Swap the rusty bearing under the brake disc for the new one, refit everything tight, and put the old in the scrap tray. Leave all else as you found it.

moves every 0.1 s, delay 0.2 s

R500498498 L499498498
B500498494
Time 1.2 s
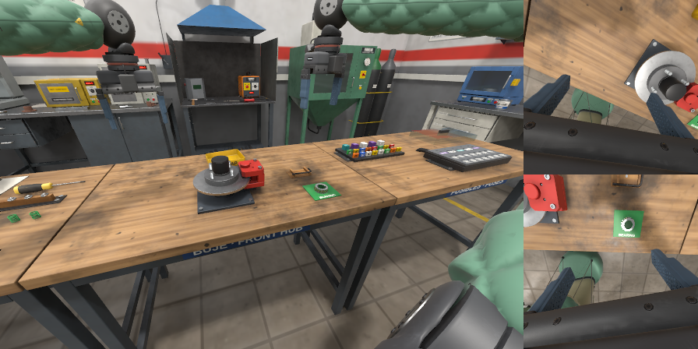C530 R543526395500600500585500552110e645487323 L419536380500600500585500552110e352499274 E468529

B499494480
L502499499 B498489463
B497484448
B496481440
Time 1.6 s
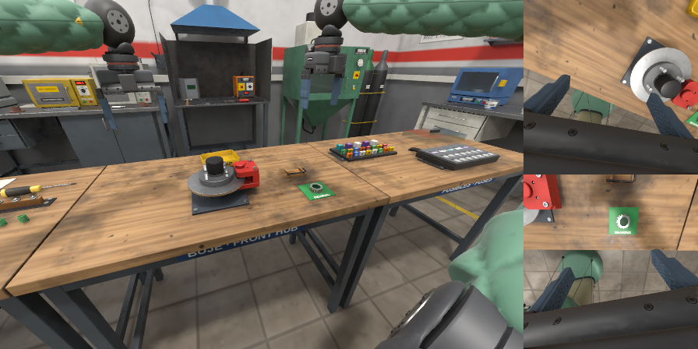C530 R543525396500600500585500552110e645487325 L419536380501600500585500552110e353499271 E468529

B496481440
B497484447
B498489462
B499494480
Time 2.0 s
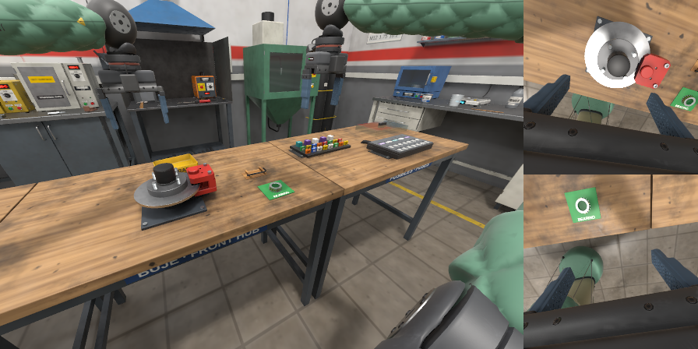C530 R543526395499600500585501552110e642488324 L419536380500600499585501552110e350498270 E468529

hold
hold
hold
hold
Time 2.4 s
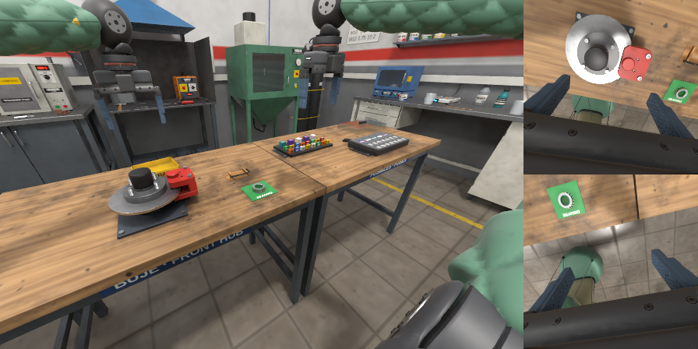C530 R542526395500600500585500552110e644486323 L418536380500600500585500552110e352499273 E468529

hold
hold
hold
L499499498 E501500
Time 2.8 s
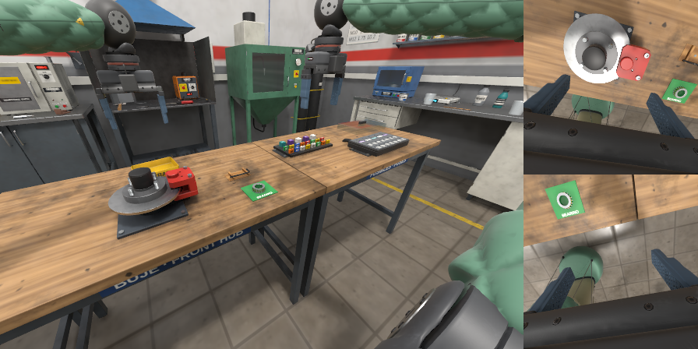C530 R543526395500600500585500552110e645487322 L419536380500600500585500552110e352499274 E468529

E515501
E542504
E572507
E591509
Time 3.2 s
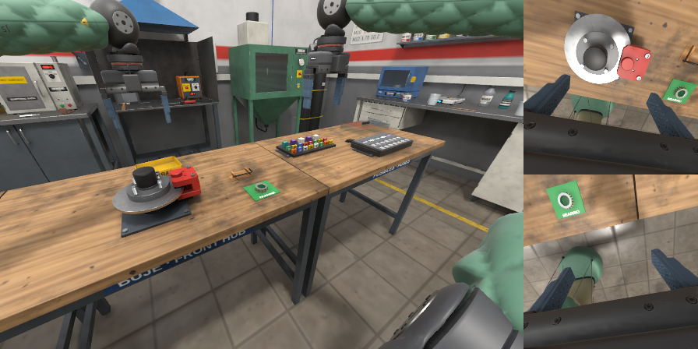C530 R547526394500600500587500550110e648487319 L423536382500600500587500550110e354499278 E470529

E588509
E564506
hold
hold
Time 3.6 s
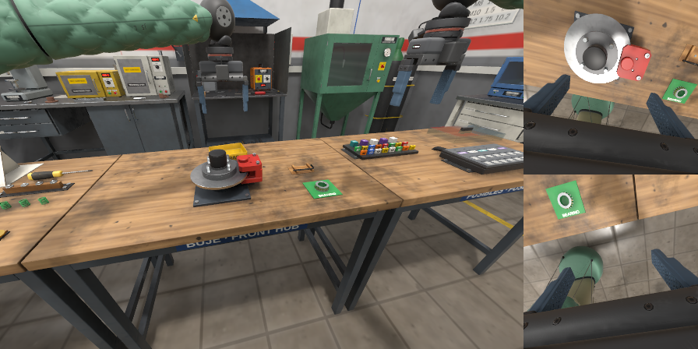C532 R601525368500600500598500518110e670486263 L480535399500600500598500518110e380498324 E490531

hold
hold
hold
hold
hold
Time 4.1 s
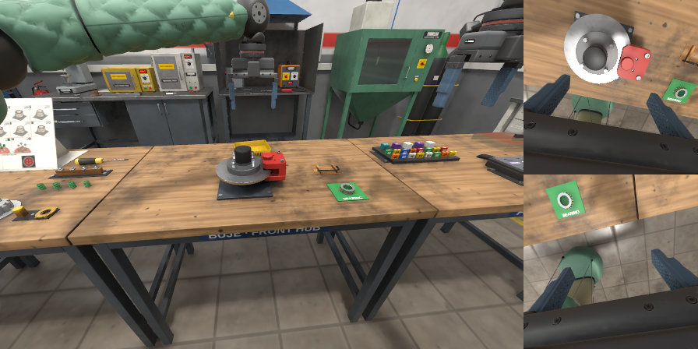C532 R612525360500600500600500510110e672486249 L495535400500600500600500510110e388498334 E494531

hold
R501499498
R502499498
R503500498
R504500498501500501500
R506501498e502503501
R508502498501500501500e501502500
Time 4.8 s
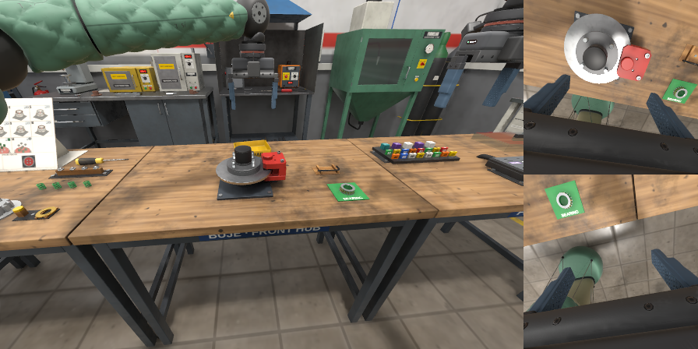C532 R613525359500600500600500510110e673487249 L495535400500600500600500510110e388498334 E494531

R508501497e502503500
R509502497502500500500e504507500
R511503497502500501500e505508499
R512505497502500501500e505508498
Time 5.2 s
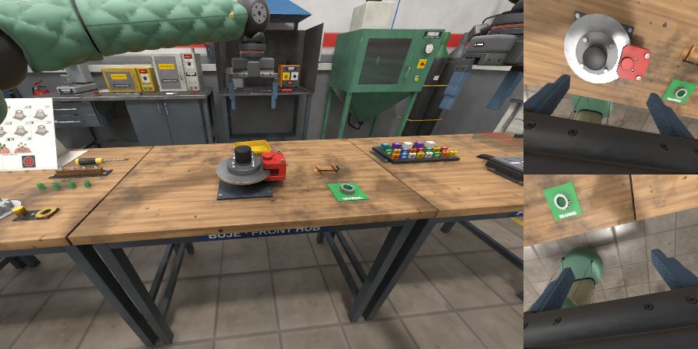C532 R617526359498600501600502510110e675489247 L494535400500600500600500510110e388498334 E494531

R513505498502500501500e505509498
R514506497502500501500e506511498
R514507497502500501500e506512498
R514508497502499501500e507513498
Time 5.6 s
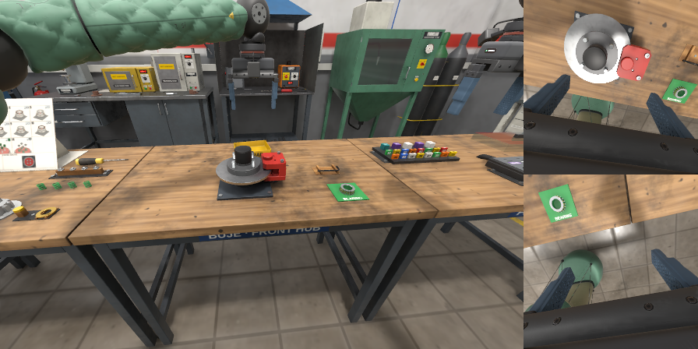C532 R622529359497600504599503510110e677494243 L494535400500600500600500510110e388498334 E494531

R515510498502499502500e507515498
R515510498502499502500e507515498
R515511498502499501500e508517499
R514512498502499501500e508518499
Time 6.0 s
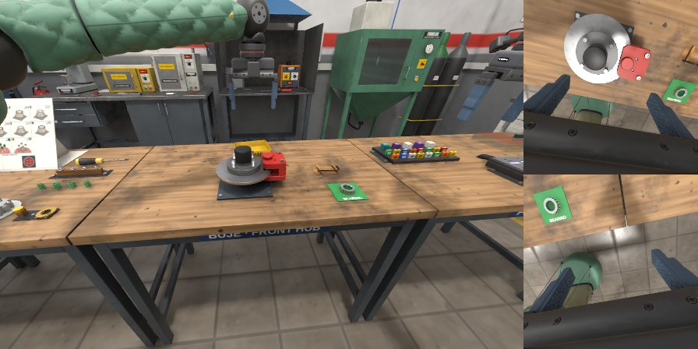C532 R628533358494600507599505511110e681500240 L494535400500600500600500510110e388498334 E494531

R513514499502498502500e508519500
R513515500503498502500
R512516500503498501500
R510517501503497501500
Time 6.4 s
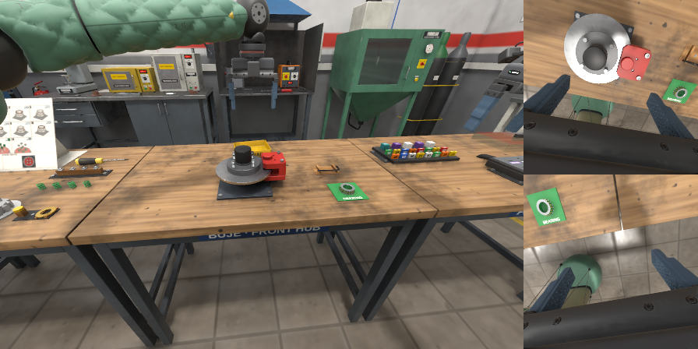C532 R635539358491599509599507513110e684508237 L494535401500600500600500510110e388498334 E494531

R509517502502497502500e508524505
R508519503502496502500e509528506
R506520504503496501500e508528507
R503520505503496501500e508530509
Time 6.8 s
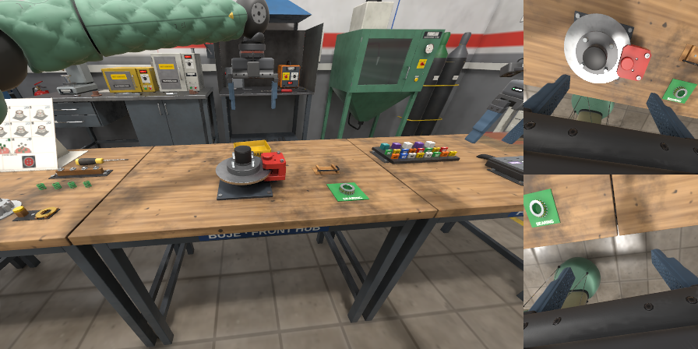C532 R640547359488598513598510517110e688518235 L494535401500600500600500510110e388498334 E494531

R501520506503495501500e508532511
R500520507503495501500e507532513
R498520508503494501500e506531514
R495520510503494501500e505531518
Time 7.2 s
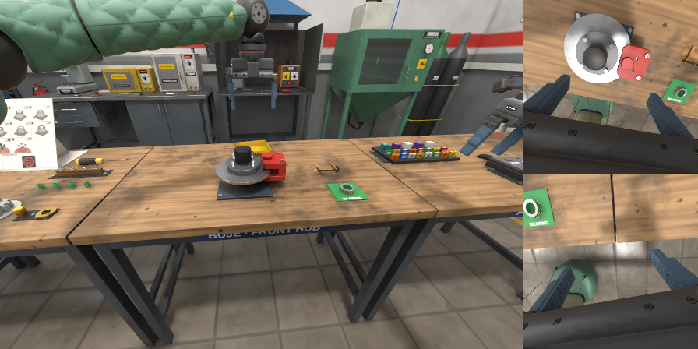C532 R642556362485598516596511524110e691528236 L494535401500600500600500510110e388498334 E494531

R493519511503493501500e505532518
R490520512503493500500e504532520
R488518513504493500500e502530523
R486518514504492500500e501528524
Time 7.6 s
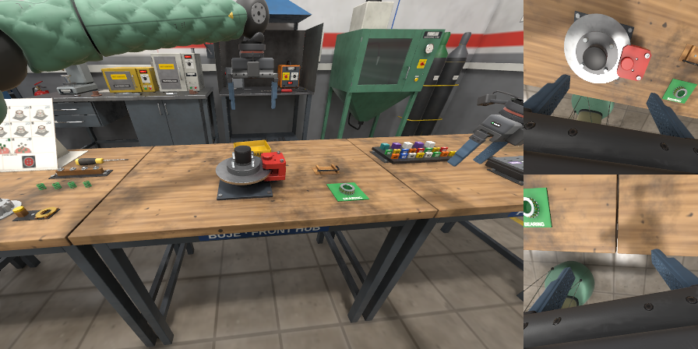C532 R640565366482597519594511533110e693539240 L494535401500600500600500510110e388498334 E494531

R484516515504491500500e500524525
R482516516504491499500e500523525
R481514515504491499500e499520525
R479513516504491499500e497520527
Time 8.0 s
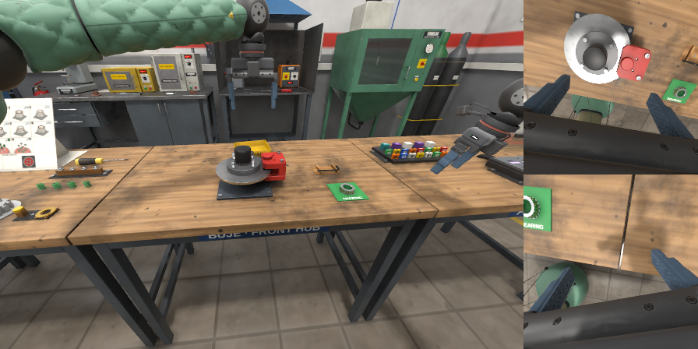C532 R635574373479595521589509544110e693549247 L494535400500600500600500510110e387498334 E494531

R477512516504491499500e497518528
R476511516505490498500e496517528
R475508516505490497500e495513528 Le506502504
R474507516505490497500e495511529
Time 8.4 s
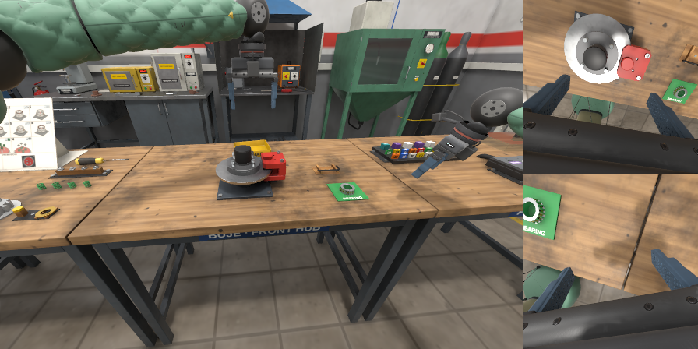C532 R627580380478594524582505556110e693556256 L494535400500600500600500510110e388498334 E494531

R470505518505488497500e493509534
R467506519505488496500e491507536 Le505502504
R471505517505489496500e492504531
R474502514505490496500e493502528
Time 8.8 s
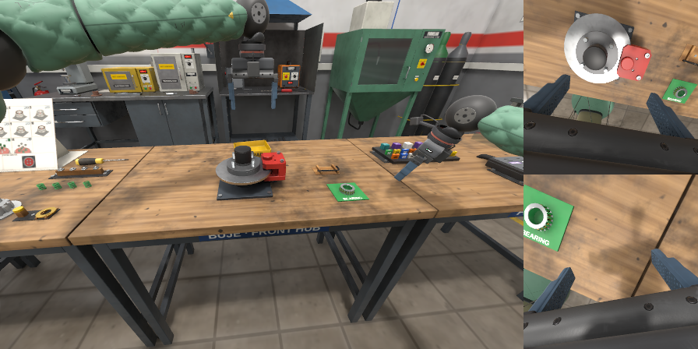C532 R617584387477594527573499568110e691560266 L494535400500600500600500510110e387498334 E494531

R473500513505490496500e492500528
R472499513505490495500e491498528 L499498498e506504504
R474498513505490495500e491495527 Le506506505
R475498512505490495500e490495525
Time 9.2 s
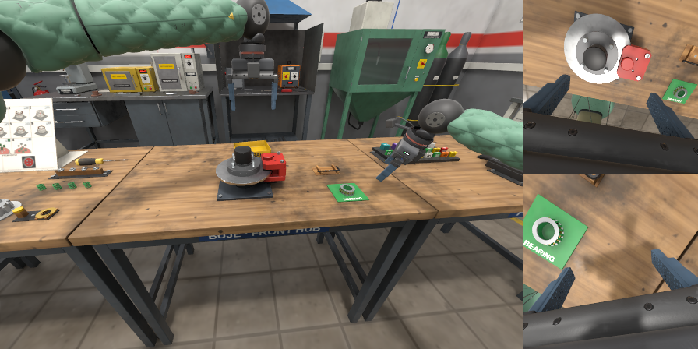C532 R605587394479593529562489578110e688560276 L494535400500600500600500510110e388498333 E494531

R476497511505491495500e490493524 Le505504504
R475496510505491494500e489490525
R478495509505491494500e490490522
R478495508505491494500e490489521
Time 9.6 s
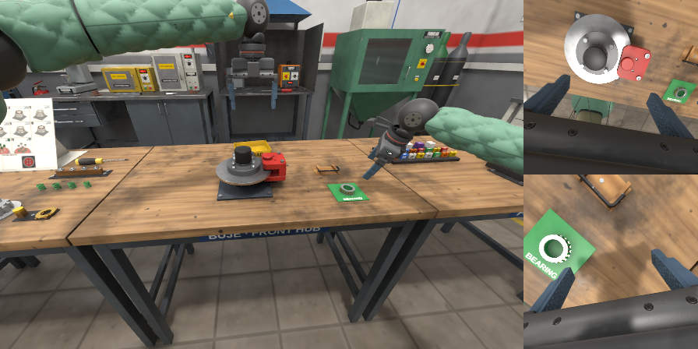C532 R595586399481592533549480585110e685557286 L494535400500600500600500510110e388498333 E494531

R480495508504492494500e490491521
R480494508504492494500e490487520
R482494507504492494500e490486518
R484494505504493494500e491489516
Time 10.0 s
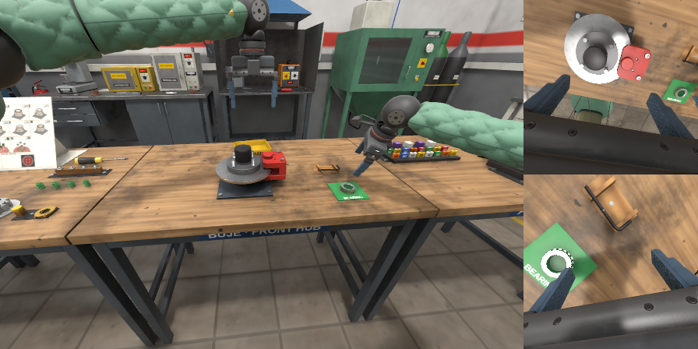C532 R586584404485592537535470589110e681552293 L494534400500600500600500510110e388497333 E494531

R484493505504493494500e490489517
R486493505504493495500e490487515
R487494505504494495500e491487513
R488494504504495495500e491486512
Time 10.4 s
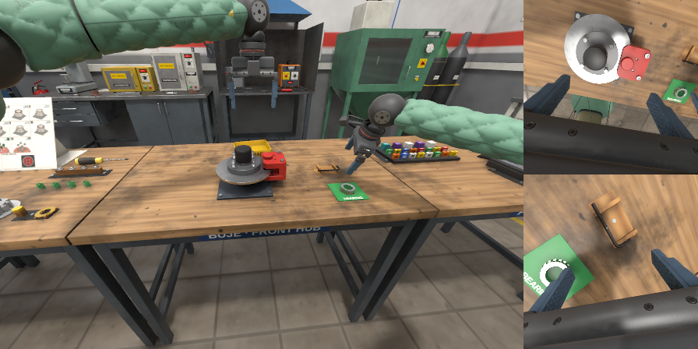C532 R579583407489591541522463590110e678546299 L495535400500600500600500510110e388497333 E494531

R489493504503495495500e491486512
R491493503503495495500e492490511
R492494503503495495500e492489510
R493494502503496495500e493490509
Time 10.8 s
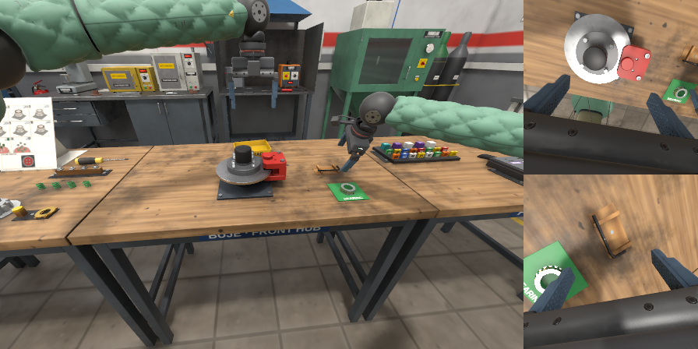C532 R575581409492589544512457589110e675540303 L495534400500600500600500510110e388497333 E494531

R493494502502496496500e493491509
R493495502502497497500e494493508
R495495501502497497500e493491507
R496495501502498497500
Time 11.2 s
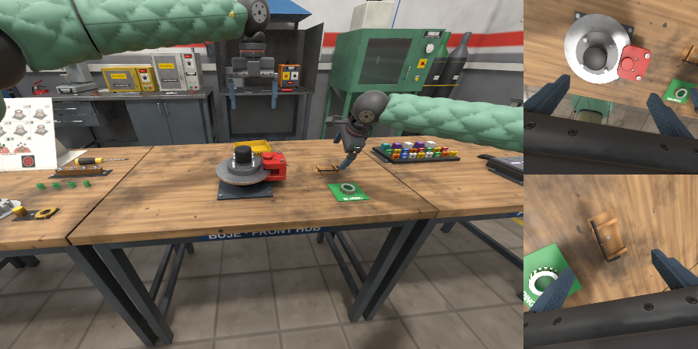C532 R572579411495588547503453588110e673536305 L495535400500600500600500510110e388497333 E494531

R497495501501498497500
R497496500501498498500
R497496500501499498500e496495505
R498497499501499499500e495495505
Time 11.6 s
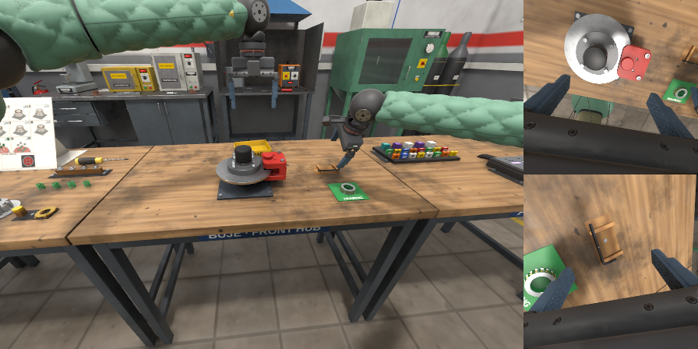C532 R570578412497587549498451587110e671532306 L495534400500600500600500510110e388497333 E494531

R498497499
hold
hold
hold
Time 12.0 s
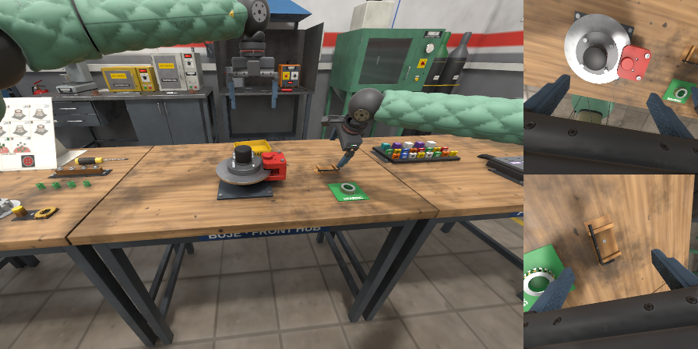C532 R570577412497587550496450587110e671531306 L495534400500600500600500510110e388497333 E494531

hold
hold
R499497498
hold
R500497498
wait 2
